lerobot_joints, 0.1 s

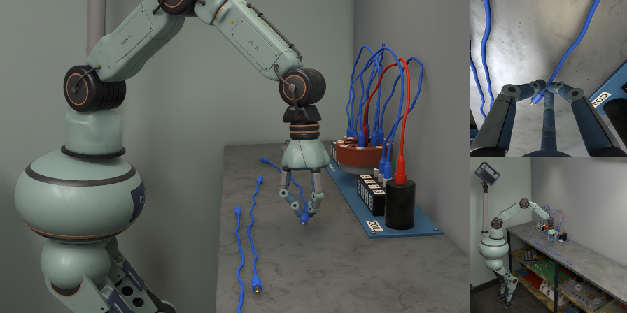R joints 34 42 82 -1 45 -23, 470 -360 41, 1 -12 -99, 99 -16 3, 0, tips 0 -14 146, 3 3 147, -5 4 142. Torso joints 276. Base. Camera 331 -1387 432, 0 97 -25, 100 -1 -5
{"j1.pos": 34.2, "j2.pos": 42.5, "j3.pos": 81.9, "j4.pos": -1.5, "j5.pos": 44.8, "j6.pos": -23.2, "grip.pos": 0, "thumb_x.pos": 0.0, "thumb_y.pos": -13.7, "thumb_z.pos": 146.0, "index_x.pos": 3.3, "index_y.pos": 2.6, "index_z.pos": 146.5, "middle_x.pos": -5.3, "middle_y.pos": 4.0, "middle_z.pos": 142.1, "t1.pos": 275.9, "forward.pos": 0.0, "left.pos": 0.0, "turn_left.pos": 0.0}

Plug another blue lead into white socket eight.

{"j1.pos": 33.5, "j2.pos": 39.1, "j3.pos": 85.6, "j4.pos": -2.2, "j5.pos": 40.1, "j6.pos": -17.0, "grip.pos": 4, "thumb_x.pos": 0.0, "thumb_y.pos": 3.3, "thumb_z.pos": 137.0, "index_x.pos": -17.7, "index_y.pos": -10.4, "index_z.pos": 129.5, "middle_x.pos": 6.7, "middle_y.pos": -4.0, "middle_z.pos": 134.1, "t1.pos": 275.9, "forward.pos": 0.0, "left.pos": 0.0, "turn_left.pos": 0.0}
